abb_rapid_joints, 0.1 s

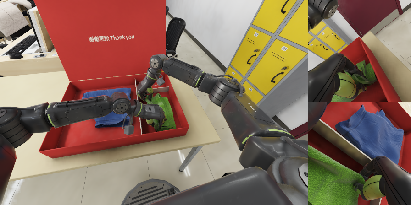R joints 72 27 -71 71 88 -78 -45, 545 -118 31, -2 -24 -97, 9 97 -24, 4, tips 17 41 123, 17 61 126, 4 59 126, -12 52 122, -27 54 109. L joints 79 19 -97 101 93 -36 -21, 367 -120 36, -2 -19 -98, 10 98 -19, 5, tips 14 -32 125, 22 -51 126, 5 -53 126, -12 -49 122, -27 -52 108. Torso joints 336. Base. Head -16 49. Camera 98 -22 522, 63 -18 -75, -28 -96 0
T_ROB_R: MoveAbsJ [71.9,27.4,-70.8,71.3,87.7,-77.9,-45.2], vmax, fine, tool0;
T_ROB_R: g_MoveTo 3.9;
T_ROB_R: Set_thumb [16.8,40.6,122.8];
T_ROB_R: Set_index [16.8,60.5,125.8];
T_ROB_R: Set_middle [4.4,58.6,125.9];
T_ROB_R: Set_ring [-12.2,52.3,122.1];
T_ROB_R: Set_little [-27.3,53.5,109.2];
T_ROB_L: MoveAbsJ [79.1,18.9,-96.8,100.8,93.5,-35.6,-21.1], vmax, fine, tool0;
T_ROB_L: g_MoveTo 4.8;
T_ROB_L: Set_thumb [13.7,-32.1,125.3];
T_ROB_L: Set_index [21.7,-50.7,125.7];
T_ROB_L: Set_middle [5.2,-53.0,126.4];
T_ROB_L: Set_ring [-12.1,-48.8,121.7];
T_ROB_L: Set_little [-27.2,-52.2,108.4];
Set_torso [336.1];
Set_base [0.0,0.0,0.0];
Set_head [-16.0,48.6];

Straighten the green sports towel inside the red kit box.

T_ROB_R: MoveAbsJ [71.1,28.1,-69.9,71.9,88.4,-76.9,-45.9], vmax, fine, tool0;
T_ROB_R: g_MoveTo 0.0;
T_ROB_R: Set_thumb [17.5,54.6,116.3];
T_ROB_R: Set_index [20.2,47.5,120.9];
T_ROB_R: Set_middle [4.1,53.6,122.9];
T_ROB_R: Set_ring [-12.2,56.9,122.2];
T_ROB_R: Set_little [-27.8,58.0,109.2];
T_ROB_L: MoveAbsJ [79.8,19.0,-97.3,101.3,92.7,-36.1,-19.8], vmax, fine, tool0;
T_ROB_L: g_MoveTo 0.0;
T_ROB_L: Set_thumb [17.7,-57.1,115.8];
T_ROB_L: Set_index [20.2,-43.2,121.2];
T_ROB_L: Set_middle [4.2,-49.5,122.9];
T_ROB_L: Set_ring [-12.1,-52.2,120.7];
T_ROB_L: Set_little [-27.7,-56.7,109.4];
Set_base [0.0,0.2,0.0];
